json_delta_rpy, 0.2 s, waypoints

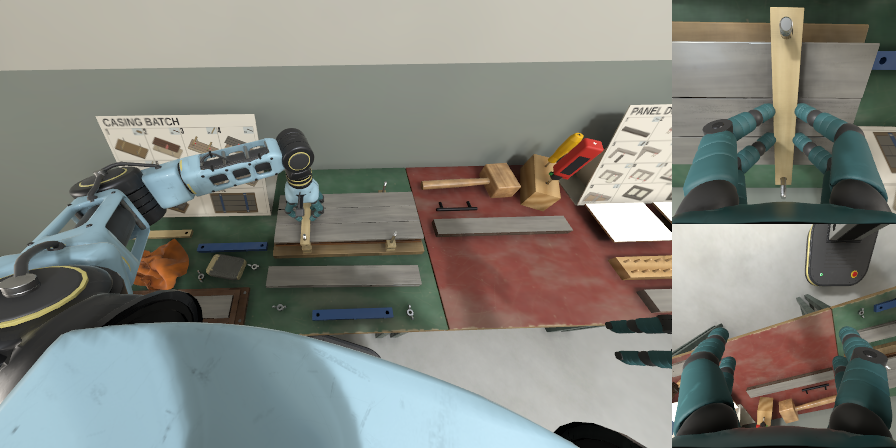R 245 -402 291, 0 0 -100, 0 100 0, 112, tips 19 -66 131, 19 66 131, -19 66 131, -19 -66 131. L 450 202 87, 0 0 -100, -31 95 0, 18, tips 19 18 130, 19 -16 130, -19 -17 130, -19 18 130. Base. Head 16 58. Camera 118 18 618, 51 15 -85, 27 -96 0

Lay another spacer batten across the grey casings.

{"right": {"position": {"x": 0.3, "y": 0.2, "z": 0.0}, "rotation": {"roll": -0.1, "pitch": 0.0, "yaw": 0.0}, "index": {"index_x": 0.0, "index_y": -0.1, "index_z": 0.0}, "ring": {"ring_x": 0.0, "ring_y": 0.1, "ring_z": 0.0}}, "left": {"position": {"x": 0.0, "y": 0.3, "z": -9.3}, "rotation": {"roll": -0.2, "pitch": -0.4, "yaw": -0.1}, "grip": 0.03, "thumb": {"thumb_x": 0.0, "thumb_y": -5.5, "thumb_z": -2.0}, "index": {"index_x": 0.0, "index_y": 9.5, "index_z": -4.0}, "middle": {"middle_x": 0.0, "middle_y": 10.0, "middle_z": -4.0}, "ring": {"ring_x": 0.0, "ring_y": -10.0, "ring_z": -4.0}}, "base": {"forward": -0.1, "left": 0.0, "turn_left": 0.0}}
